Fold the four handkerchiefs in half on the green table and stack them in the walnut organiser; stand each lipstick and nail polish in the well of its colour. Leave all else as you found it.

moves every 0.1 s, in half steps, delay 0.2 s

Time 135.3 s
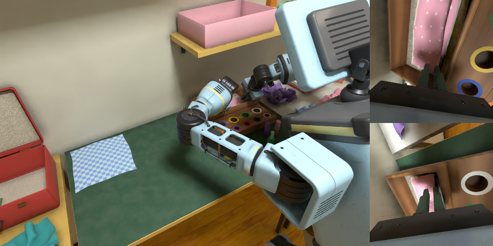C539 R565677511479588542539547421011e652612482 L524677490479588542539547421012e496623401

R507466484 L506466487
R506458487500500500507 L506458487498500499506
R507458484 L507458484e496470494
R511460476498500499517 L513460477498500499513
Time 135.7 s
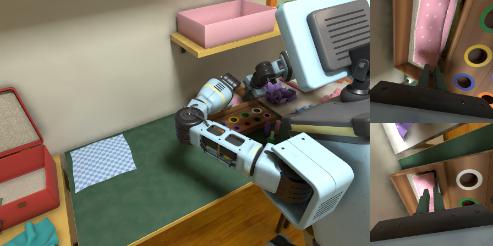C539 R567670508479588542539547421014e654608482 L525670487479588542539547421018e495620399

R518462464495500496500 L519464463495500498500
R523466454492500494509 L523466454491500496508
R526472448487500494500 L524470447485500493500
R527478446482500492506 L527478446482500492507
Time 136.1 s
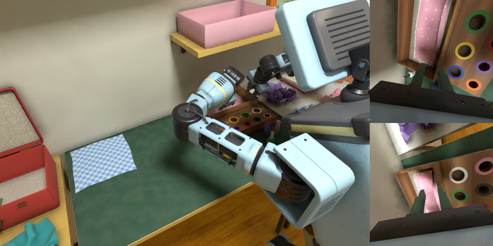C539 R570662501481590539540543419040e657602482 L529662480481590539540543419039e493615397

R528482444479500488500 L529484447478500490500
R528488444475500487505 L527488446475500488504
R524492452475500488500 L524490452475500487500
R520494461478500490500e501494498 L520494461479500488500e501490498
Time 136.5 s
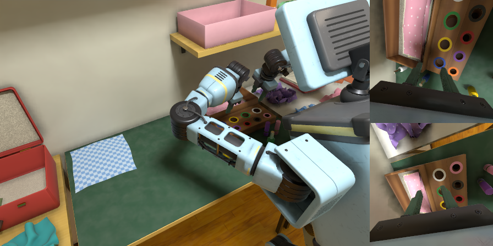C539 R576658489488596525543528414051e659600482 L535657468488596524543527414050e493613396

R512496473484500491500 L512498473484500493500
R507498484492500494500 L508500482491500496500
R503500493495500498500 L503500493496500498500
R501502498498500499504 L501500498498500499505
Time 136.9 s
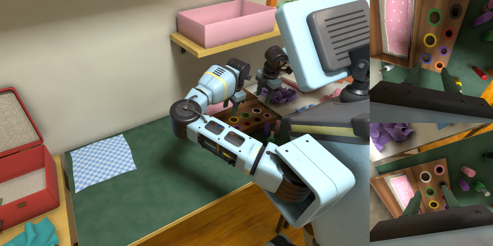C539 R579656482494599514544515412051e659599481 L538657462493599513544515411050e493611395

hold
L500500500500500500497
R500500500500500500497
hold
